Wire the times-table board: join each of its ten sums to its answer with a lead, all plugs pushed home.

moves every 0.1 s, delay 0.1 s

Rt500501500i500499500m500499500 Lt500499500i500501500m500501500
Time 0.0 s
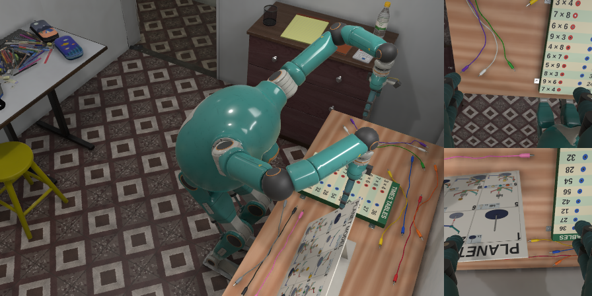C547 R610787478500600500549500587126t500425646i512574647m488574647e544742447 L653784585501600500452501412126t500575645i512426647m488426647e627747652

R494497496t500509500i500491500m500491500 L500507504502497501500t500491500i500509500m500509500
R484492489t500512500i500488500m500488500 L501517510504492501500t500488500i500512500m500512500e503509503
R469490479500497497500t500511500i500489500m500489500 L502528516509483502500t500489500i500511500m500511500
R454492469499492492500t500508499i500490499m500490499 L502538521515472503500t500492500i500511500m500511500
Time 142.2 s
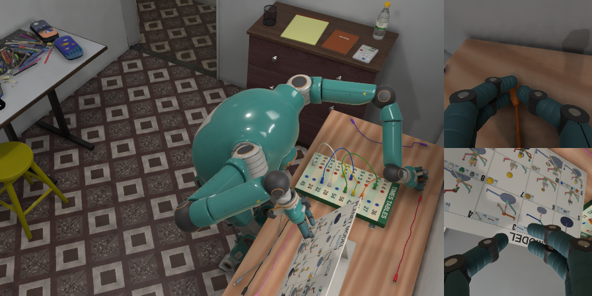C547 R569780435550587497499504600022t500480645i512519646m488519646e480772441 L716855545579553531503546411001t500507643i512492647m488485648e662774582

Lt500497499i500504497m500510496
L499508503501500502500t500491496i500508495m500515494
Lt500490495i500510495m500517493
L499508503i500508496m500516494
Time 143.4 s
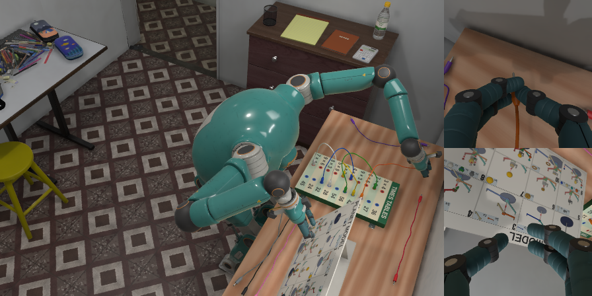C547 R569780435550587497499504600022t500480645i512519646m488519646e480772441 L713836545554581522494530405000t500506643i512498644m488487647e662759599

L467487496484495535500t500487493i500508496m500517493
L465495496485494535500t500485491i500510495m500519491
L464501496486494535500t500483490i500511494m500521490e504515512
L464506491487494535500e505520505
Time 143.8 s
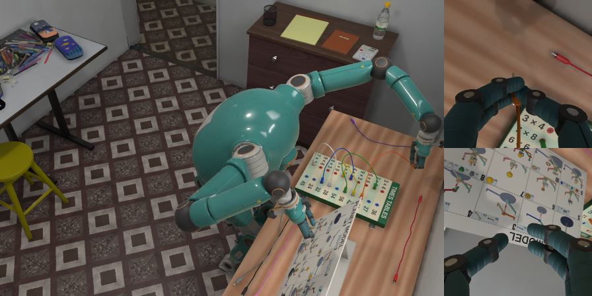C547 R569780435550587497499504600022t500480645i512519646m488519646e480772441 L698830543504600501494502400000t500505643i512499644m488487647e663760609

L464511484488495534500i500511494e507525495
L464516474490496529500
L465518468493497521500
L472515473497498512500t500488494i500507497m500517493
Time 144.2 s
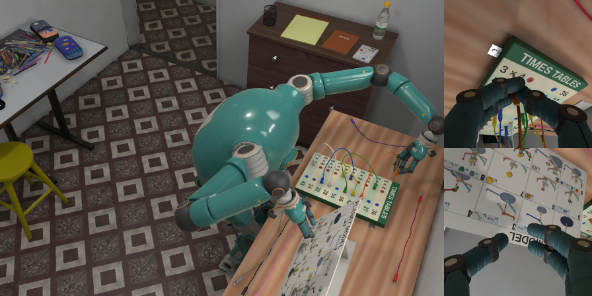C547 R570780435550587497499504600022t500480645i512519646m488519646e480772441 L681834536457589483505483402000t500505643i512500643m488488647e665769608

L482509482499499504500t500494497i500502499m500512495
L491504492t500495498i500501500m500511496
hold
Li500502499
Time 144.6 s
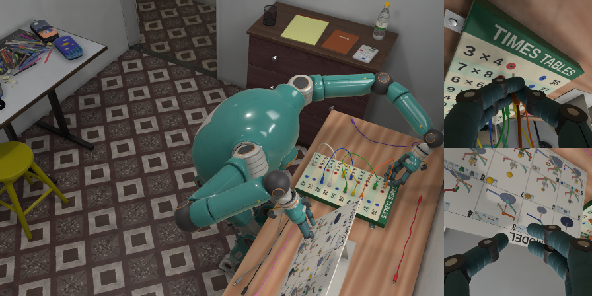C547 R569780435550587497499504600022t500480645i512519646m488519646e480772441 L672838527449583479509481402000t500506643i512499644m488487647e666774604

hold
hold
L501503500502500500500
L502507500503500501500
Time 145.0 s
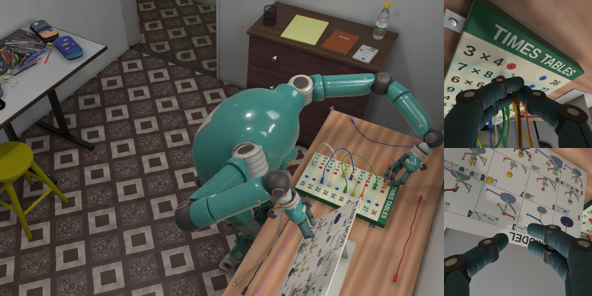C547 R570780435550587497499504600022t500480645i512519646m488519646e480772441 L672838527449583479509481402000t500506643i512499644m488488647e666774604

L501508499
L499507499501500500500
L498506500
L497505500
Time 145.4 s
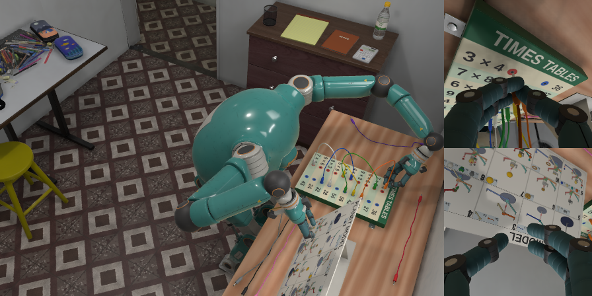C547 R570780435550587497499504600022t500480645i512519646m488519646e480772441 L672841527448584482509484402000t500506643i512499644m488488647e666776602

L499505500
L500505500
hold
L500501500
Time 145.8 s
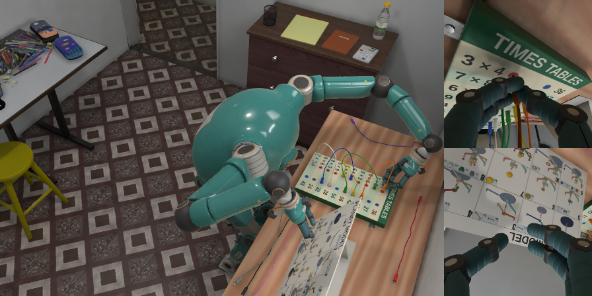C547 R570780435550587497499504600022t500480645i512519646m488519646e480772441 L671843527448584482509484402000t500506644i512499644m488488647e666777602

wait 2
L500504500
L500508500501500500500
L500512501
L499514503502500500500t500491496i500505498m500513495
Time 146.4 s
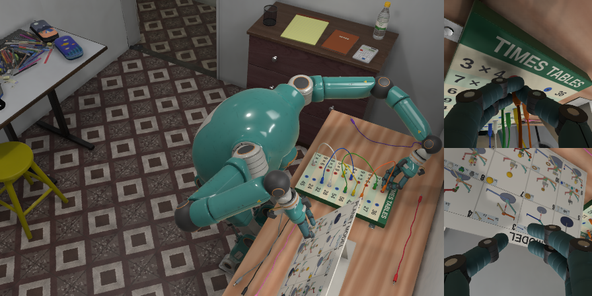C547 R569780435550587497499504600022t500480645i512519646m488519646e480772441 L671845527448584482509485402000t500506644i512499644m488488647e666778602

L500513503t500489495i500506497m500514495
L500513502502500500500t500486493i500508496m500515494
Lt500484492i500509495m500516493
Lt500483490i500511494m500518492
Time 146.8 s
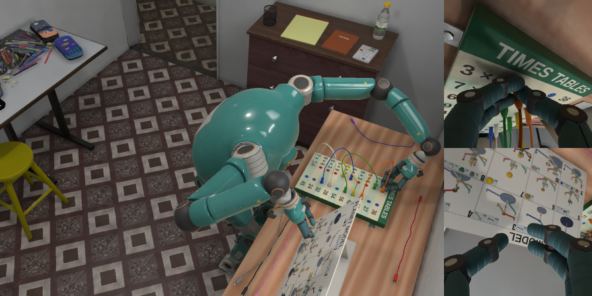C547 R569780435550587497499504600022t500480645i512519646m488519646e480772441 L671847528448584483509486401000t500506643i512500644m488490646e666779601

Lt500482490m500519492
L501508502i500511494
hold
hold
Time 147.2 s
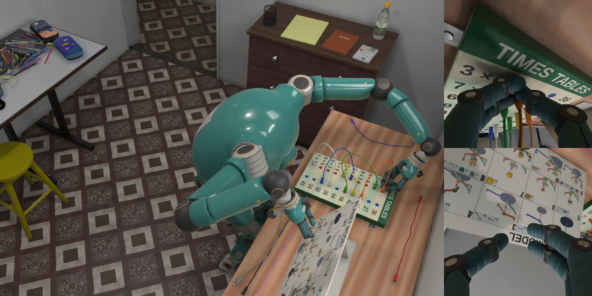C547 R569780435550587497499504600022t500480645i512519646m488519646e480772441 L671847528448584484509486401000t500505643i512501644m488490646e666779601

hold
L501504501t500482490
L500500500500500500500t500486492i500506496m500515493
L500500500t500499498i500494500m500504497
Lt500512502i500485502m500494500
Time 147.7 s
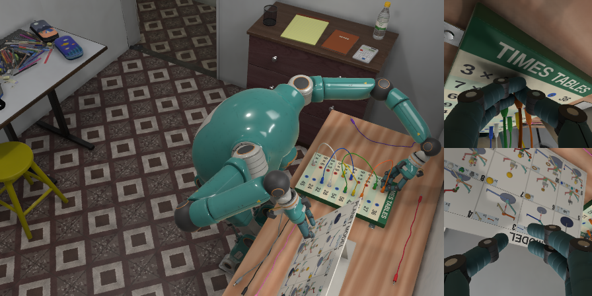C547 R569780435550587497499504600022t500480645i512519646m488519646e480772441 L671847528448584484509486401000t500505643i512501644m488490646e666779601

L501500500t500515502i500482503m500491500
L503498501t500515503i500485503m500491501
L505496502t500508502i500490502m500494501
L509490504t500502500i500493501m500498500
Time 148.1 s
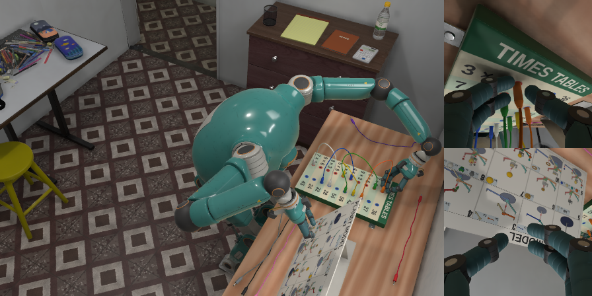C547 R570780435550587497499504600022t500480645i512519646m488519646e480772441 L672847528448584484509486401017t500519645i512486646m488483646e666779601

L520471508t500499500i500497501e498486499
L531453511501498499500i500499500
L535445513505490497500i500501500
L532446515508481496500
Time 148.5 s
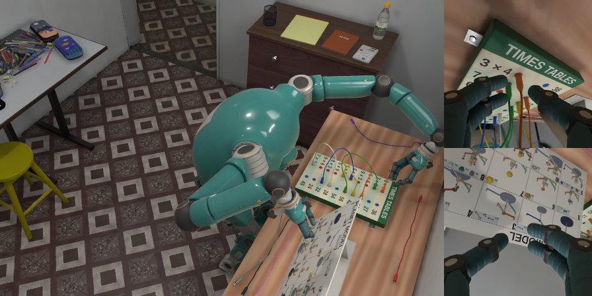C547 R570780435550587497499504600022t500480645i512519646m488519646e480772441 L680835531449584483510487401023t500520645i512480647m488481646e666773601

L523450521509475495500
L512457528509471494500
L498472538509470494500
L486487545507470495500e481476566
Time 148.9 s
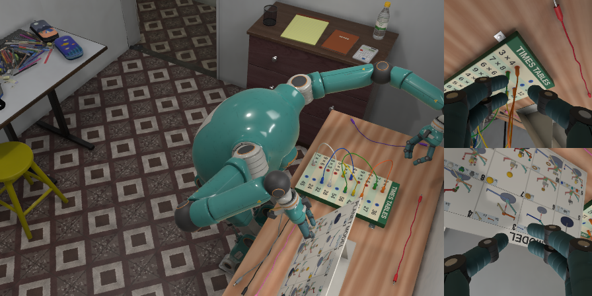C547 R570780435550587497499504600022t500480645i512519646m488519646e480772441 L691813540463590478544496410022t500520646i512481647m488481646e663761610

L480495549505468496500
L478498552504466496500
L478498553502464496500
L477498553500463497500
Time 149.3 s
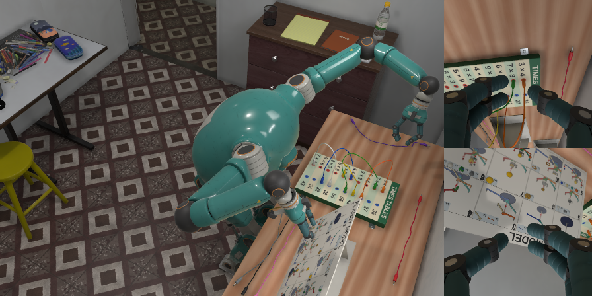C547 R570780435550587497499504600022t500480645i512519646m488519646e480772441 L685809561483594472581498442022t500520646i512481647m488481646e652754640

L478491552499464498500
L479482550497464499500
L481472546494465499500
L483463543493467499500e459522533
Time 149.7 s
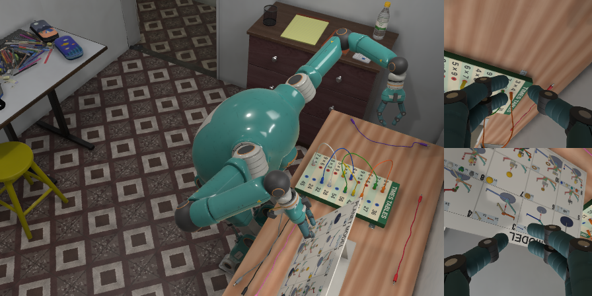C547 R570780435550587497499504600022t500480645i512519646m488519646e480772441 L676804584505594465599492494022t500520646i512481647m488481646e634763668

L484457541492469500500e463515524
L484455539491471501500e470514517
L487463532493478501500e478509511
L491476522496487500500e484503507
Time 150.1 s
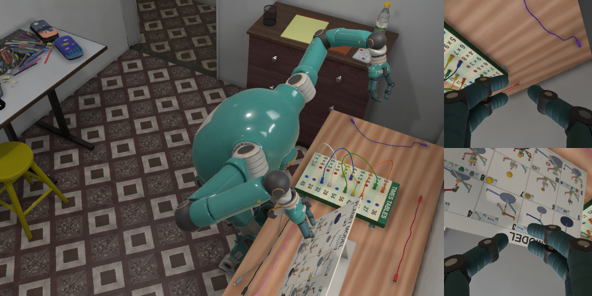C547 R570780435550587497499504600022t500480645i512519646m488519646e480772441 L669786602525588460591493542022t500520646i512481647m488481646e617771680

L496488512498495500500
L499496504499499501500
hold
hold
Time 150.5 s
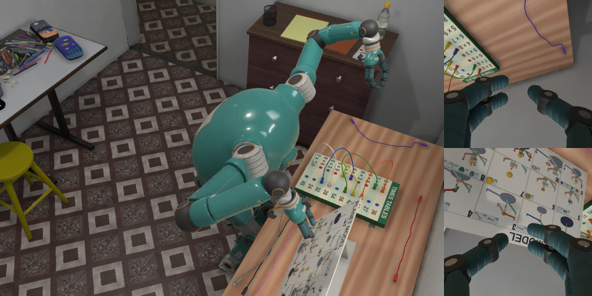C547 R570780435550587497499504600022t500480645i512519646m488519646e480772441 L667779609530587459585496553022t500520646i512481647m488481646e612772682

hold
B500501500
B499504500
B498507500
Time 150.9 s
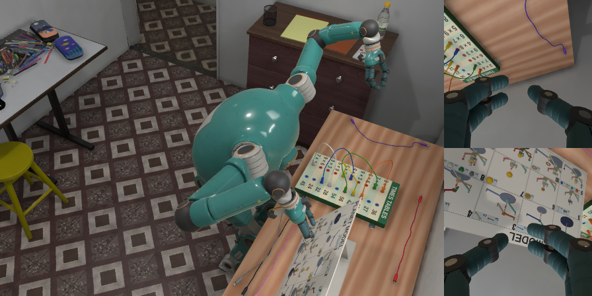C547 R570780435550587497499504600022t500480645i512519646m488519646e480772441 L667779609529587460585496552022t500520646i512481647m488481646e613772682

B496510500
B495513500
B495516500
B494519500
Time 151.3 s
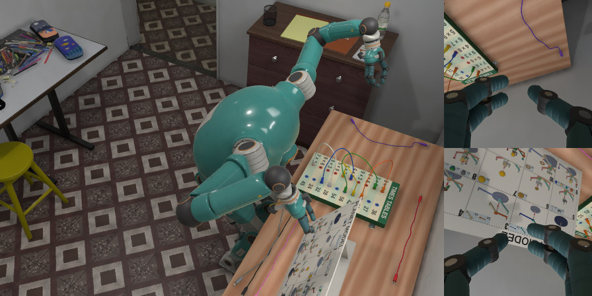C547 R570780440550587497499504600022t500480645i512519646m488519646e481772445 L668779614529587460585496552022t500520646i512481647m488481646e613772686

B493522500
B492525500
L499500501 B491527500
B490529499
